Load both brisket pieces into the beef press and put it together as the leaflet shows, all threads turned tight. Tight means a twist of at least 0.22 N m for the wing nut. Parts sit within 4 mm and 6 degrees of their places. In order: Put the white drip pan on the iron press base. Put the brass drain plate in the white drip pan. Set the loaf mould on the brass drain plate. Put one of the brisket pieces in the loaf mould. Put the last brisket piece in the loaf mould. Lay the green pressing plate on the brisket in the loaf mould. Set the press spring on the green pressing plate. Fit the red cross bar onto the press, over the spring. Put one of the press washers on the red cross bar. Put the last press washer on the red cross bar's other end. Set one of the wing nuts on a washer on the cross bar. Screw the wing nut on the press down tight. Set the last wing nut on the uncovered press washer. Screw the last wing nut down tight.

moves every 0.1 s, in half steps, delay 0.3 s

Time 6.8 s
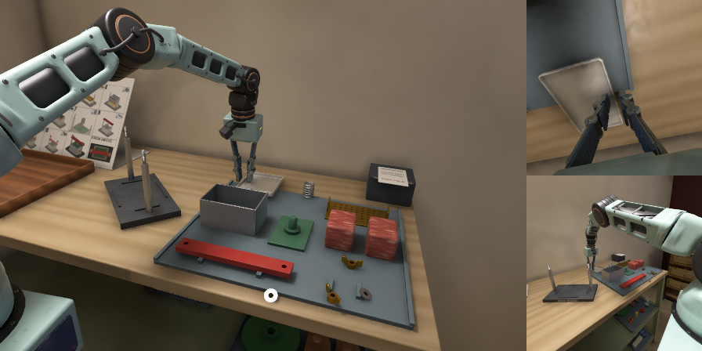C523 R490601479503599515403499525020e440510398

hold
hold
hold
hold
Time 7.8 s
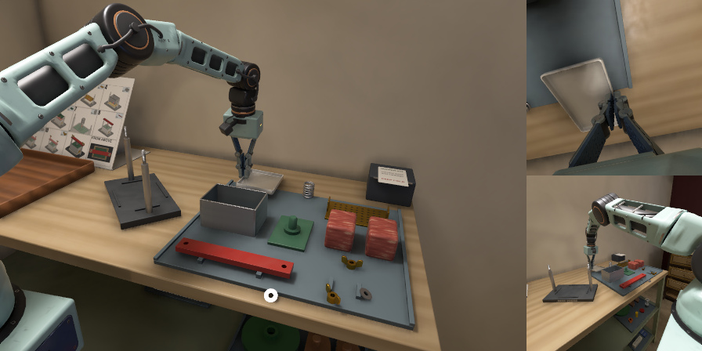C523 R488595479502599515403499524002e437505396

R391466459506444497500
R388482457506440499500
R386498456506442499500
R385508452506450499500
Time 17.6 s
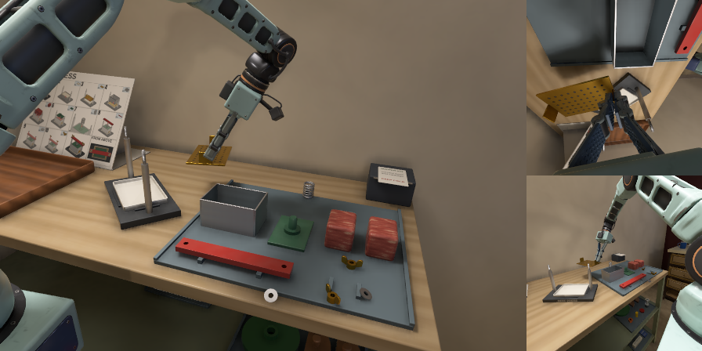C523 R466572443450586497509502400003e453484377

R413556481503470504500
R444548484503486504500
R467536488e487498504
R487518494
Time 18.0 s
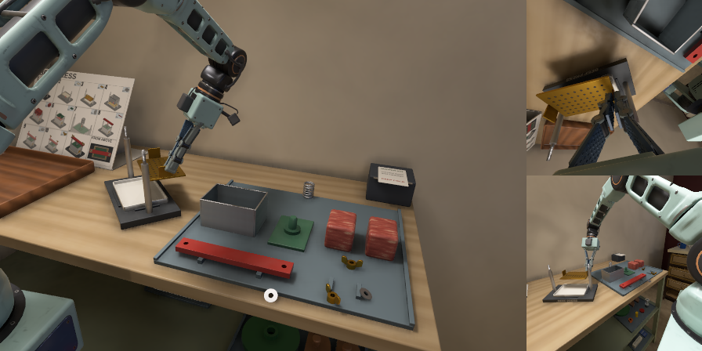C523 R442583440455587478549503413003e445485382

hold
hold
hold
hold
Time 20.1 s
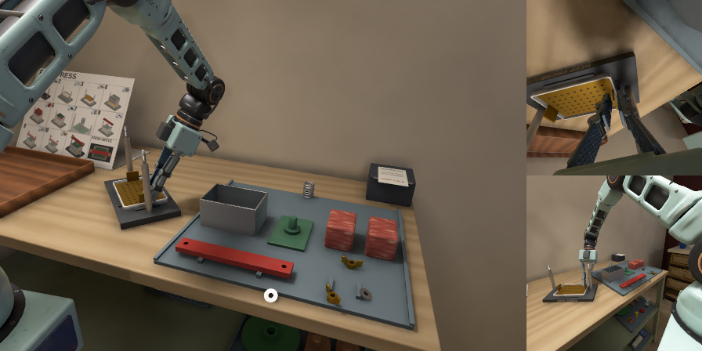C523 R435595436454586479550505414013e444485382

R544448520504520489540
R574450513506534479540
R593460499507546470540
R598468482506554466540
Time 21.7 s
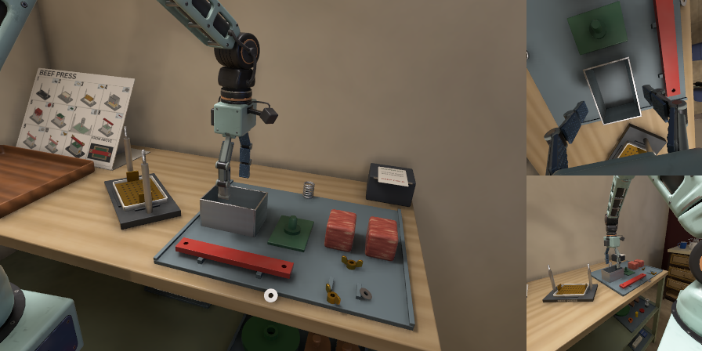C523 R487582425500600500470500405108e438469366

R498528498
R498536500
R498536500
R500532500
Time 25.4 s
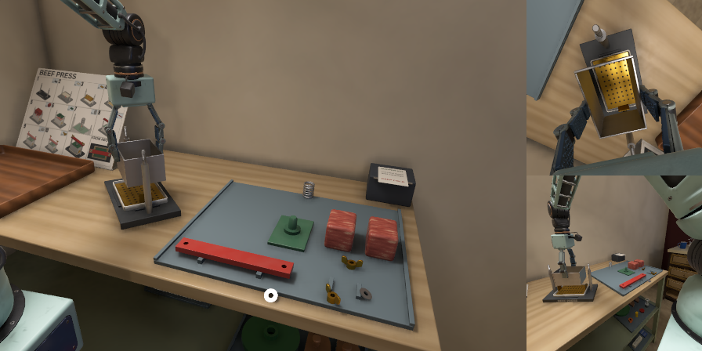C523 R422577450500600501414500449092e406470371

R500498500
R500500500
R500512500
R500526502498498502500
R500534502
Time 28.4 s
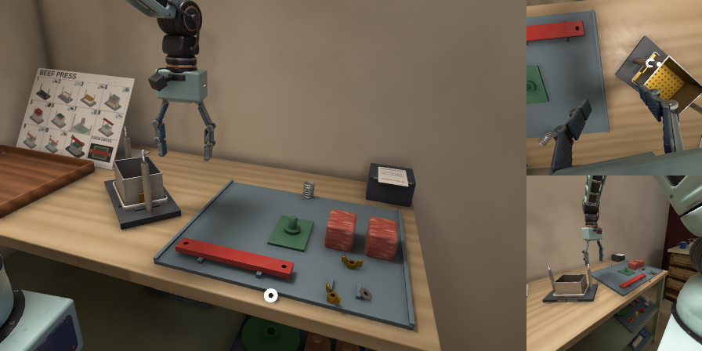C523 R463570435499600500404499527096e418467368

R602522471500576498500
R604520471500574498500
R608520468500576498500
R610518466502574498500
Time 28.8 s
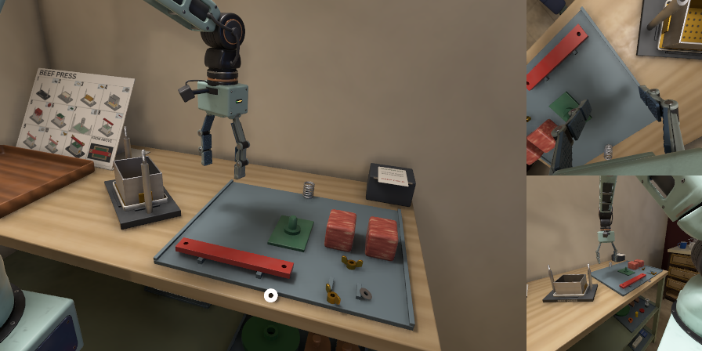C523 R487575428499600500439500579096e425473375

R619516464502574498500e564550529
R627514460500570500500e578558526
R625512461500560500500
R619512460502544498500
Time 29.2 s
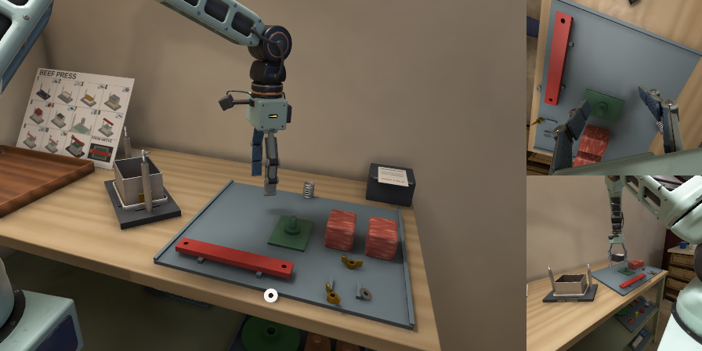C523 R509579421500600500486500599096e438483382

R611514461502528498500
R582516471500512498500
R553516480
R523510492
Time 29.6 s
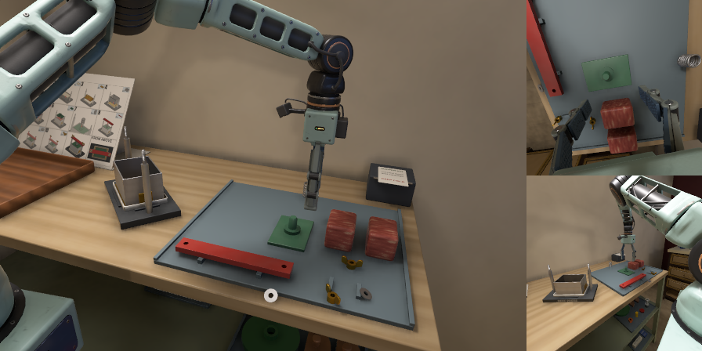C523 R538582412500600500528500596096e458495383

hold
R500500502
hold
R500502500
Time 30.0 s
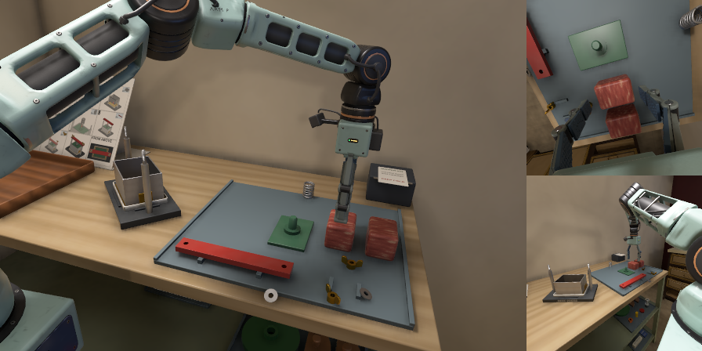C523 R546585409500600500529500596096e464499381

R500516500
R502530500502500502500
R504536499
R502530500
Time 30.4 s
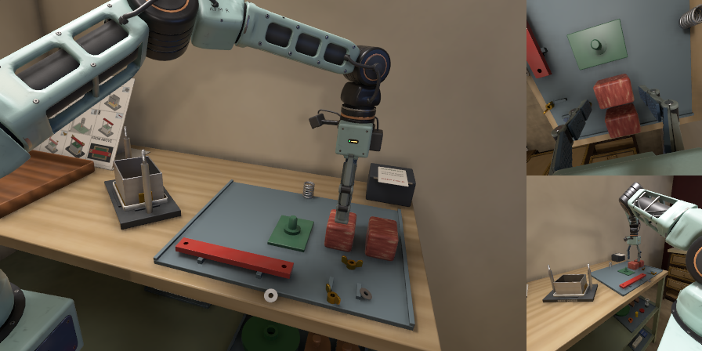C523 R546586409501600500529500596096e464499382

R500516500
hold
hold
R500500500500500500479
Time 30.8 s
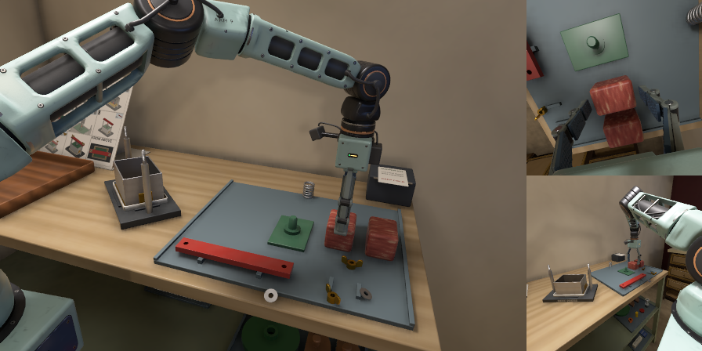C523 R546592409500600501529500596096e465502382

hold
hold
hold
hold
hold
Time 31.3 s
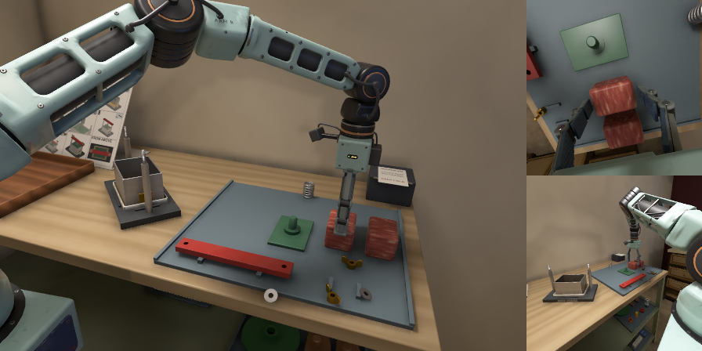C523 R546592409500600501529500596080e465502382

hold
hold
R498482502
R491460506500498500500e484486501
R466436516500488498500
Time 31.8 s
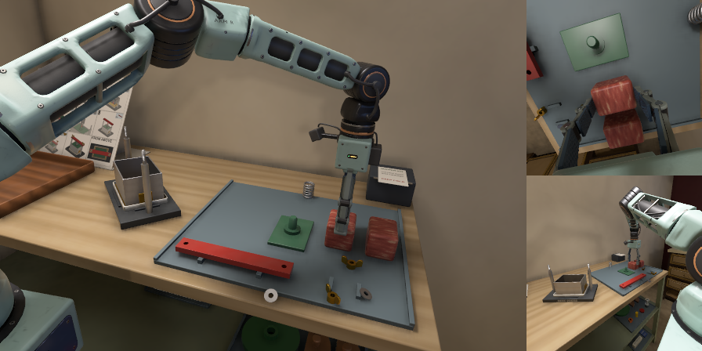C523 R546592409500600500529500596077e465502382

R440428529500476500500
R416432540500462500500
R400444543500450500500
R388456545500438500500
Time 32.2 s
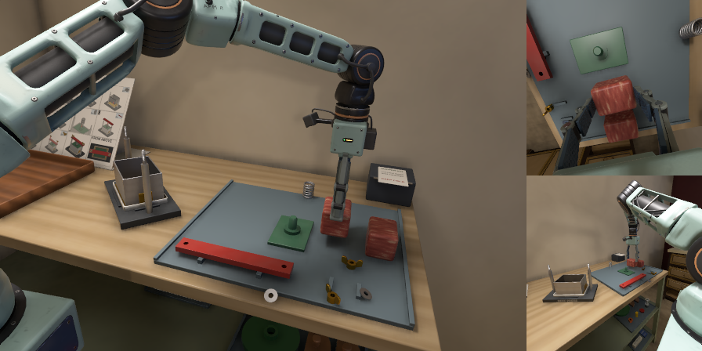C523 R539580413500600501520499598077e458495382

R388464541498432500500
R391472538498430502500e430456484
R395478538498430502500
R399482535498430502500
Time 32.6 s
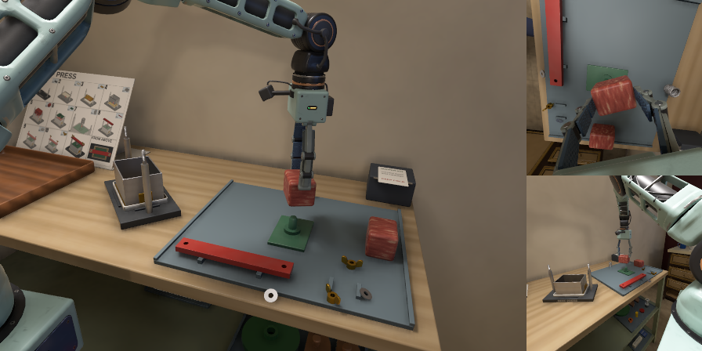C523 R513570423501600500470500595077e441482380

R404484532500432500500
R406486532500432502500
R401488535500430502500
R403488534500430502500
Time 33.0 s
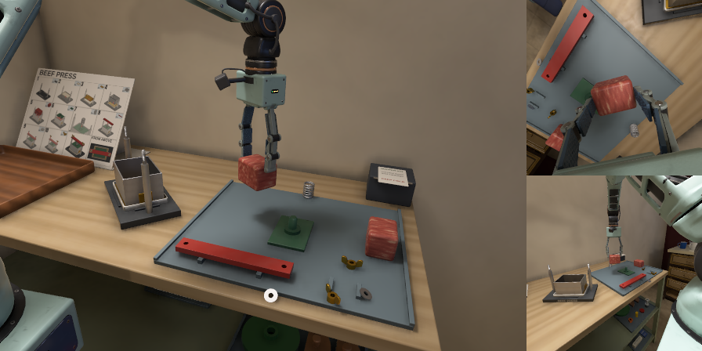C523 R494567429501600500430500572077e429473375

R403488534498430502500
R397490535498430500500e465490488
R393492540500430500500
R388494541500432502500
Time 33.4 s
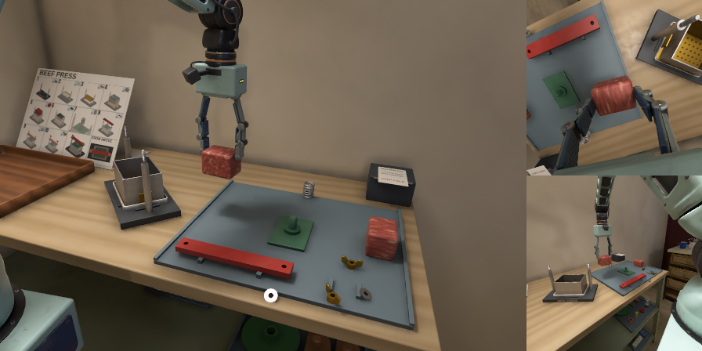C523 R473564437500600500403500526077e422469370

R388494541500436502500
R382498544500442502500
R382500546500452502500
R392506542500468500500
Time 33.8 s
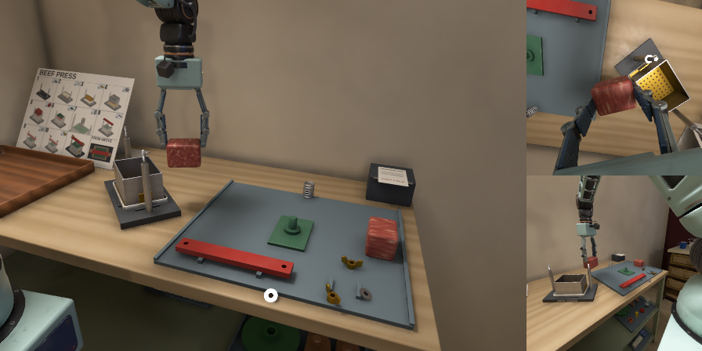C523 R448563445500600500403500474077e415468369

R403510536500480500500e462518517
R427514526
R454516513502498502500
R481510506
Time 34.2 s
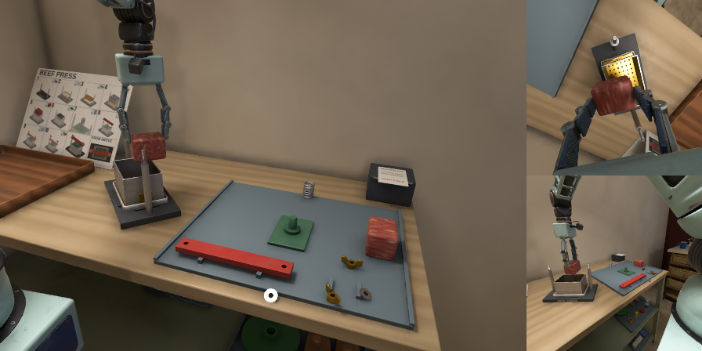C523 R424565454500600499414500449077e408471372

hold
R500498500
hold
R500500500
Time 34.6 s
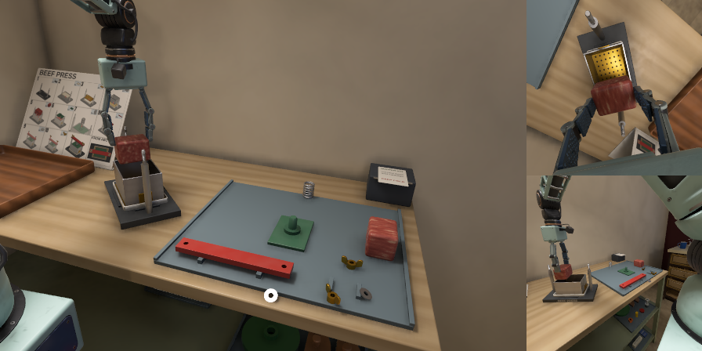C523 R418567456500600500415500448077e405472373

R500510500498500500500
R500522502
R500532502
R500538500
R500538498
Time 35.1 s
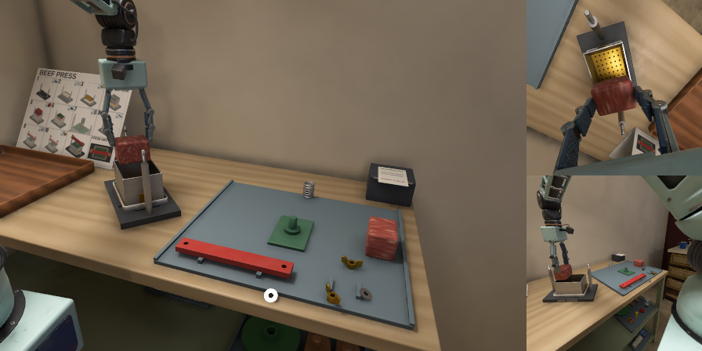C523 R418570457499600499414499448077e405473374

R500536500
R500526500
R500518500
R500508498
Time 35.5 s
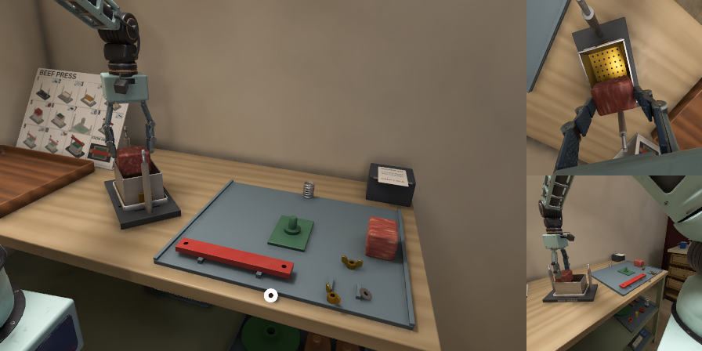C523 R418579457499600499414499448077e405475377

hold
hold
R500502500500500498513
hold
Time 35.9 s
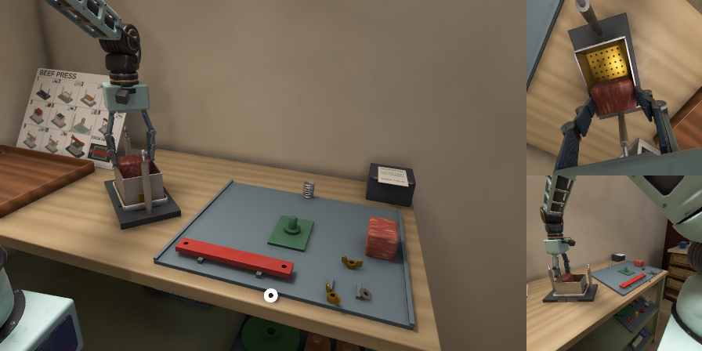C523 R418581457499600500414499448077e405476377

hold
hold
hold
hold
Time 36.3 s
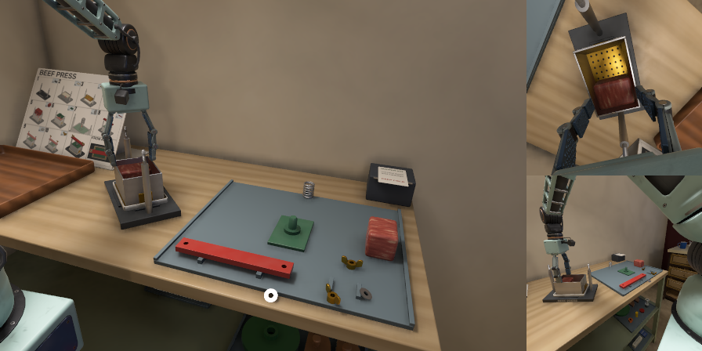C523 R418581457500600500414500448090e404476378

R509482496
R524466489500502502500
R559464477500512502500
R591474465500524500500
R612488459502538502500e531480482
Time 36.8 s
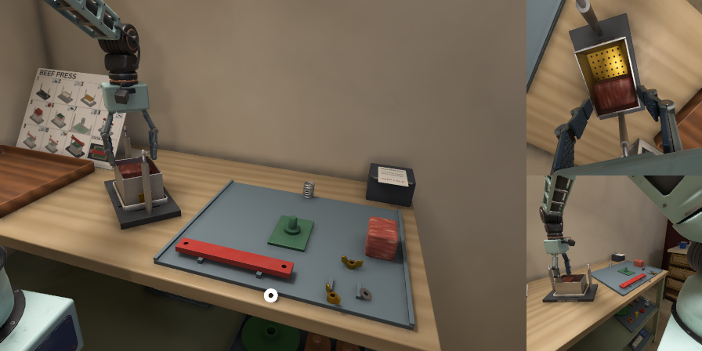C523 R419579456500600500414500448090e406474376

R620496456502548502506
R624504455502558500500
R624508455504564499500
R622512455504570499500
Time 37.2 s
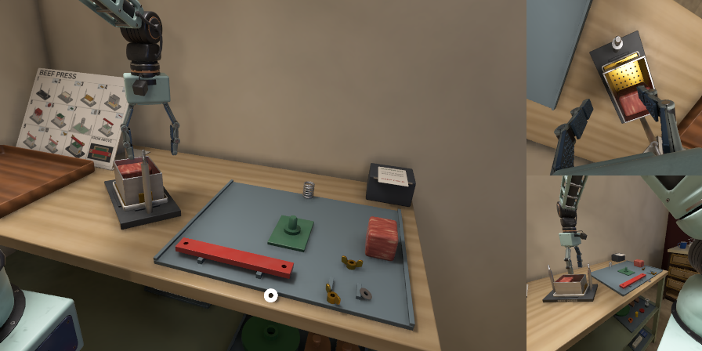C523 R440574448499600501405499468090e413470372

R616512458504572499500
R616514458504574497500e525514514
R613514461503572495500e522518518
R609512462503572495500e526520520
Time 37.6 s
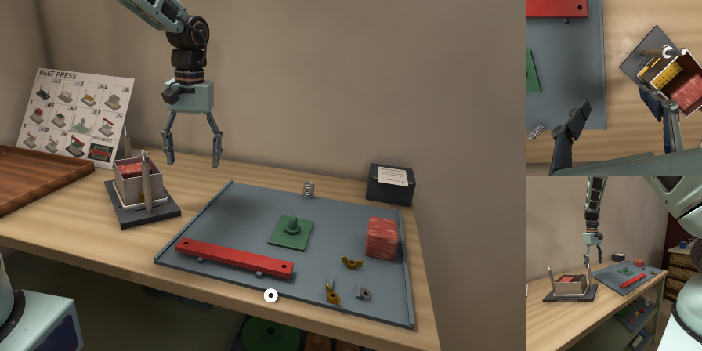C523 R467576439500600504402499518096e421470372

R611512461503572495500e531522523
R610512459503572495500e533528526
R612512459503572495500e538534528
R618510458503572493500
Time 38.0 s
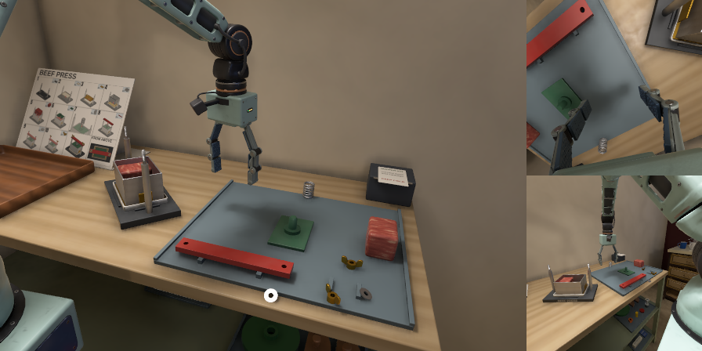C523 R491579430504600505426500568096e427474376

R624510455501572494500
R622510455501566494500
R620508456501560494500
R622504455501554496500
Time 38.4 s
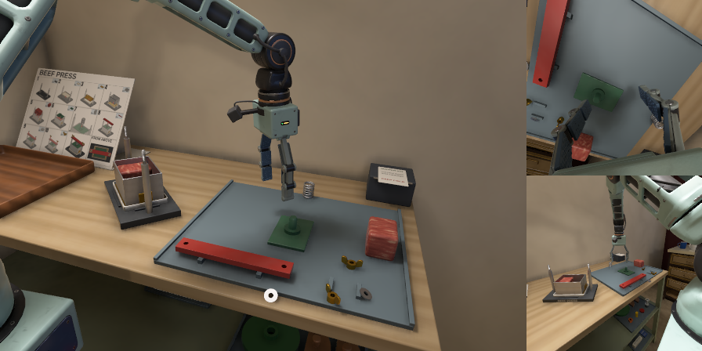C523 R517581421510599503473500596096e438484383

R622504455499546496500
R618502456499532496500e592564489
R605502460502518498500
R580504471
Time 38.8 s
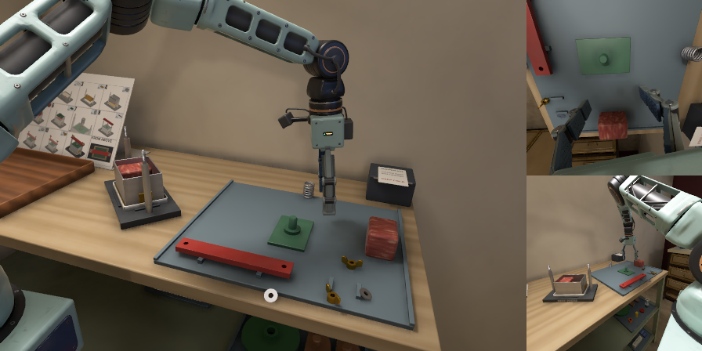C523 R547583410513599497521501598096e457496384

R553508480
R523506494
hold
R500498502500500498500
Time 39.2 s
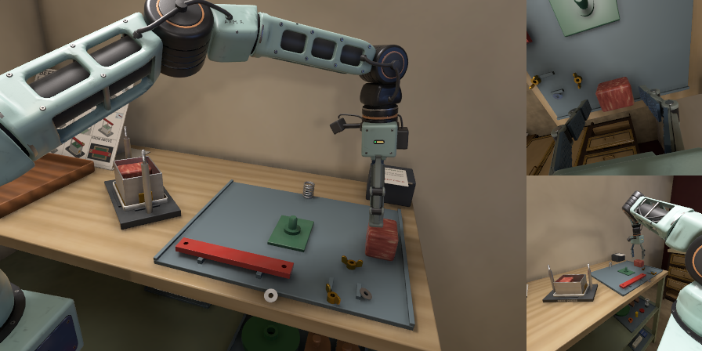C523 R564584404513599496529500596096e473507379

hold
hold
R502516498
R502530498
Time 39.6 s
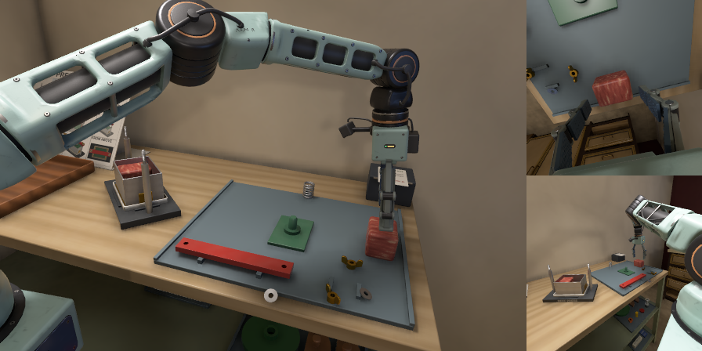C523 R566584403513599496529500596096e474507379

R502536498
R500528500
R500516500
R498506500
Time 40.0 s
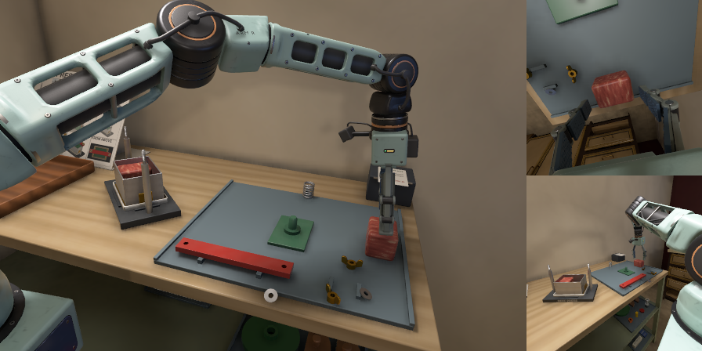C523 R566588403513599496529500596096e474509379

hold
R500500500500502500479
hold
hold
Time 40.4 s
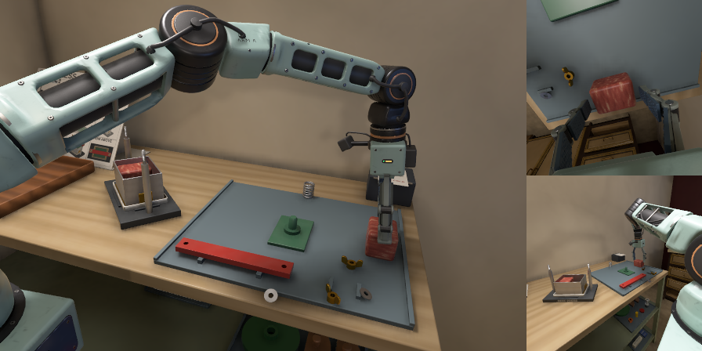C523 R566591403514599496529500596096e474509380

hold
hold
hold
R500500500500500500497
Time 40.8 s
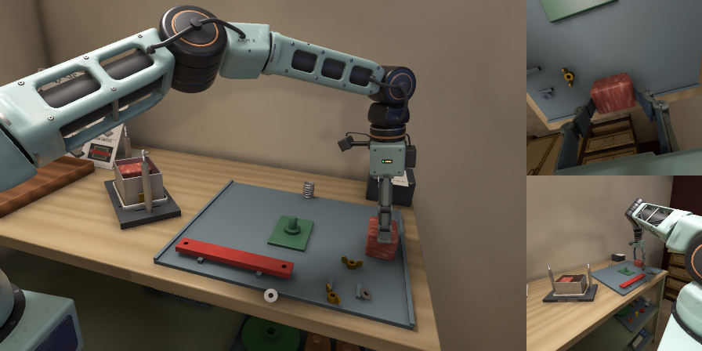C523 R566591403513599496530500595078e474510380

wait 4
R496478503
R489456504500498500500
R460438515500488498500
R430430527500476498500
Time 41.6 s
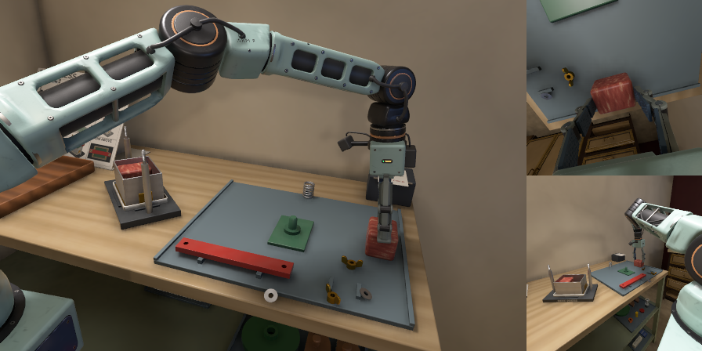C523 R566590403513599496530500595077e474509379

R404434540500462500500e407422515
R392446542500450500500e402424508
R384460546498440502500
R380466546498436502500
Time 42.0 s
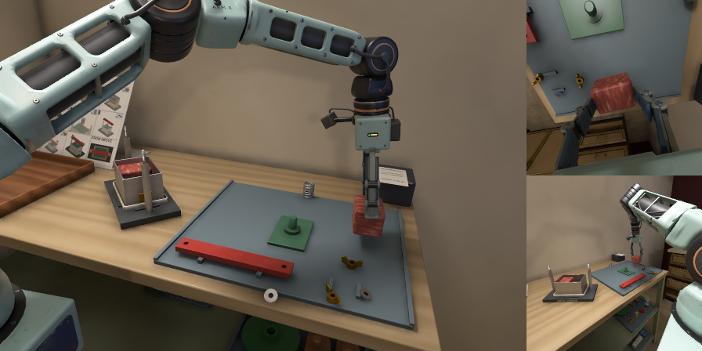C523 R552577408515599498513500599077e459495382

R384474546498432502500
R388478545498428500500
R392482544500428502500
R392484544500428502500
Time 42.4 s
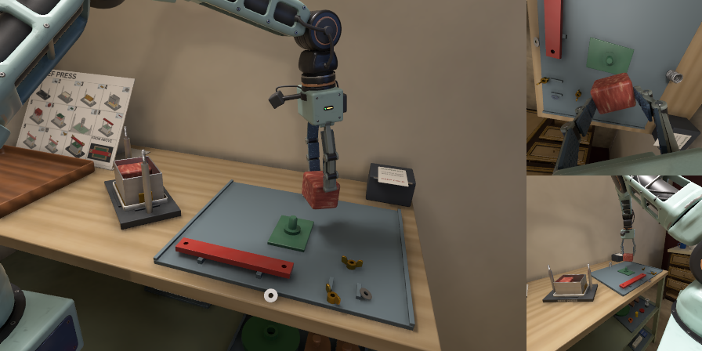C523 R527569418514599505465500594077e440479378

R396488542498428502500e462468470
R394490542498428502500e467474474
R396490542500430502500e473476473
R392490540500428502500
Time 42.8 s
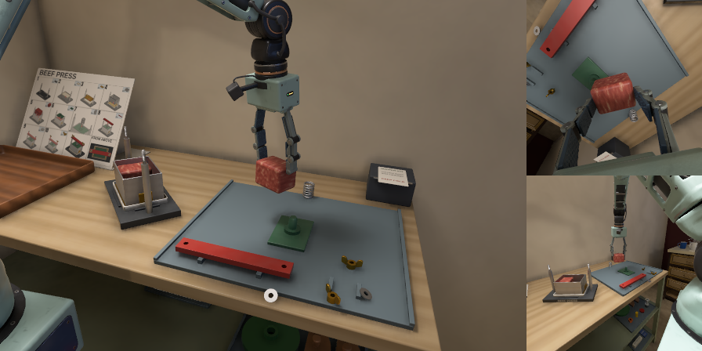C523 R500566429509599512417501556077e429470370

R385492539500426500500
R384494542500430500500
R377494541498432502500
R377494537498438502500
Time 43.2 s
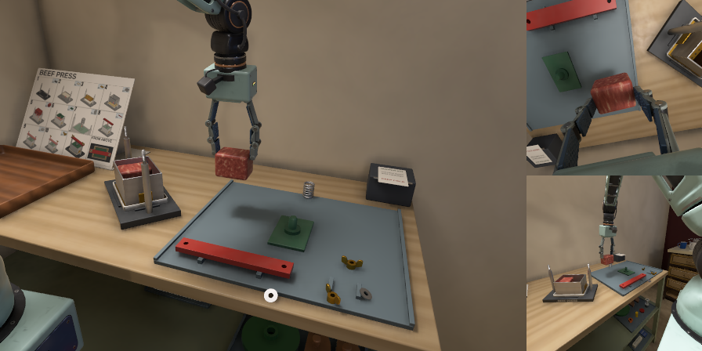C523 R476565438501599515400501504077e424465364

R372494532500444502500
R376494521500454500500
R379498506500466502500e464492482
R393504491500480502500
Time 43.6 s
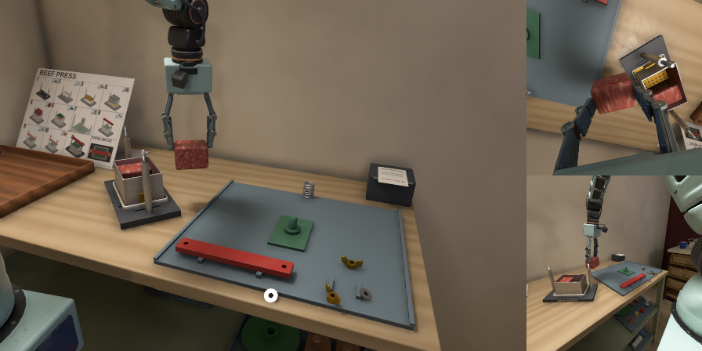C523 R452564445495599513407500464077e419463362

R422512484
R454516484
R482512491
R493504497
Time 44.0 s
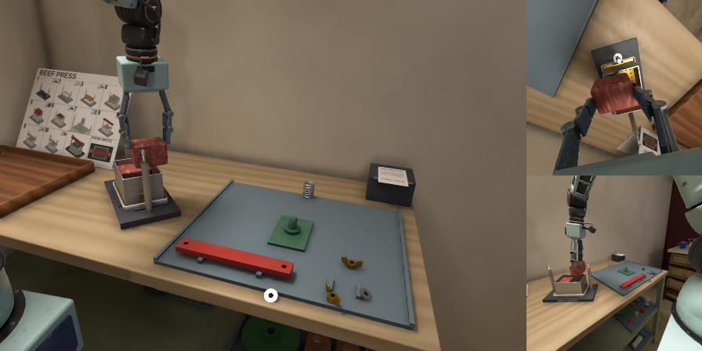C523 R429565444493599512415500448077e412461358

hold
R502498500
hold
hold
